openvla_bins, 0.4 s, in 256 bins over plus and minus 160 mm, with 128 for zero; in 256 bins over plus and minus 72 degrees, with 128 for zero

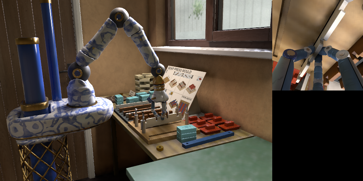R 135 142 1263, 9 98 19, -34 -15 93, 4, tips 0 -14 146, 8 5 144, -5 5 146. Base. Camera 468, -4 -98 -21

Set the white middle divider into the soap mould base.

128 133 129 128 128 128 5 128 128 128 129 128 129 128 128 128 128 128 128
